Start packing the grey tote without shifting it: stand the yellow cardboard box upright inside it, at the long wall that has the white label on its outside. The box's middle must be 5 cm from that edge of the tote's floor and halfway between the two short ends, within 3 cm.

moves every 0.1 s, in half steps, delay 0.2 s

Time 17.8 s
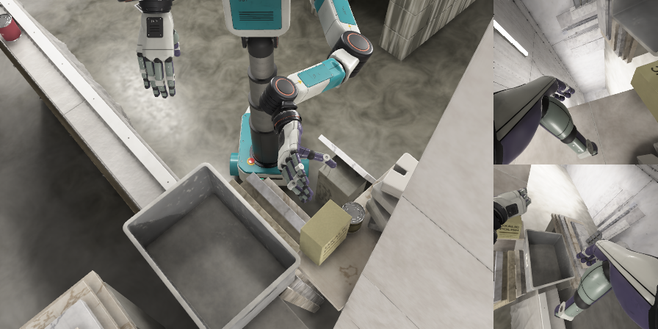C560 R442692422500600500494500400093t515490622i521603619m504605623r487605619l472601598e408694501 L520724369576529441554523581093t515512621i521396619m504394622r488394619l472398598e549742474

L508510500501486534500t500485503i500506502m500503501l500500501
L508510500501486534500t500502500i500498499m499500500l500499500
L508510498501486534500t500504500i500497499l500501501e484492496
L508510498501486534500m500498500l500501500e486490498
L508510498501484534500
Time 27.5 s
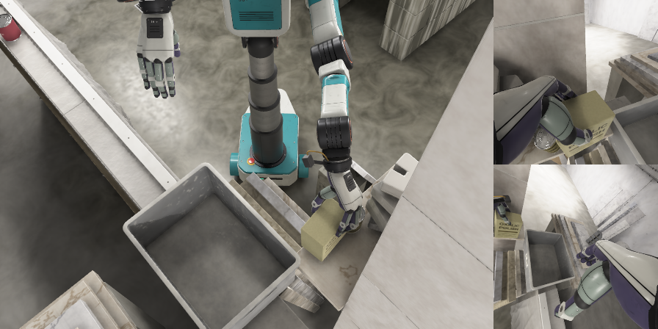C560 R442692422500600500494500400093t515490622i521603619m504605623r487605619l472601598e407694501 L528760360462587469431495572064t515493623i521414623m504415623r488415620l472412605e537743473

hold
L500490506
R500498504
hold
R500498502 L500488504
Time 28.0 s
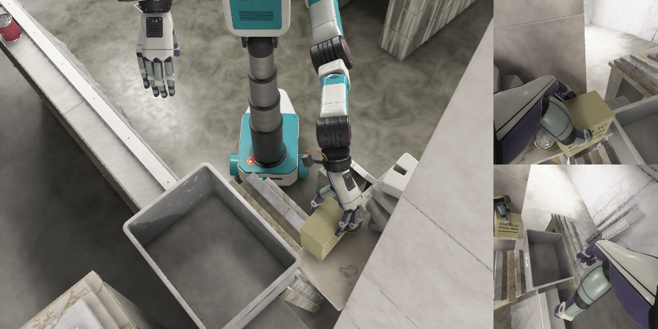C560 R442691422500600500494500400093t515490622i521603619m504605623r487605619l472601598e407694501 L527760360462587469431496572064t515493623i521414623m504415623r488415620l472412605e536742473

L492480508
L482466514
L472456521
R494502504 L463444525e502498500
R488508500 L457434531498500500500e498494502
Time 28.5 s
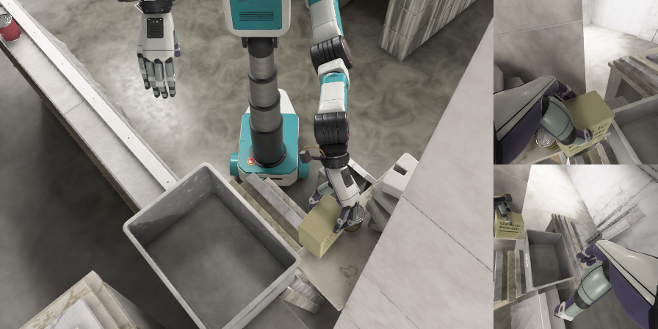C560 R442692421500600500494500400093t515490622i521603619m504605623r487605619l472601598e408694501 L525756362462587468431496572064t515493623i521414623m504415623r488415620l472412605e536742472

R482514494500500498500e492506500 L449426533498500500500e492490500
R476520493500500494500e478518496 L437424533496502502500
R470526491500500492500 L423434524494506502500
R464532487502502488500 L408450510494514502500
R464536483502502486500 L400474502494522502500
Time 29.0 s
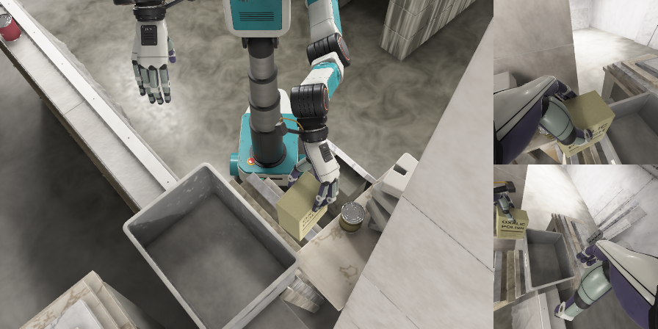C560 R438695420503600500494500400093t515490622i521603619m504605623r487605619l472601598e404696500 L511739369461585466431497573064t515493623i521414623m504415623r488415620l472412605e534740472

R468538483502500486500 L400486500490528502500
R470538483500500486500 L402498500490530502500
R472538483502502486500 L402506502490532504500e474498503
R472538483502502484500 L398510506490532504500e482496502
R474540483502500484500e482518498 L400516508492530502500e478494504
